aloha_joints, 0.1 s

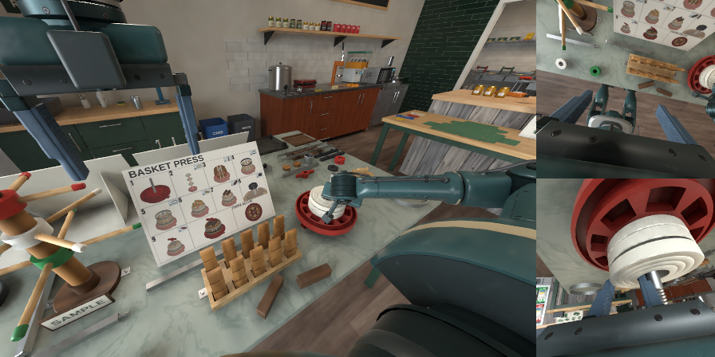R joints 62 90 -83 123 33 -81 -75, 389 -513 109, 36 -60 -72, 86 51 0, 42. L joints 136 11 -95 85 -45 99 -105, 352 -12 430, 0 0 -100, 0 -100 0, 110. Torso joints 403. Base. Camera 105 -45 529, 71 -42 -57, -51 -86 0
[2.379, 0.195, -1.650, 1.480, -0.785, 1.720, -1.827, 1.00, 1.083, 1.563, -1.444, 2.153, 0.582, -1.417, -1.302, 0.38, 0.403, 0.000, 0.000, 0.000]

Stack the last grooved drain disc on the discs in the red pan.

[2.378, 0.195, -1.650, 1.479, -0.786, 1.720, -1.829, 1.00, 1.080, 1.558, -1.446, 2.150, 0.578, -1.416, -1.299, 0.52, 0.403, 0.000, 0.000, 0.000]
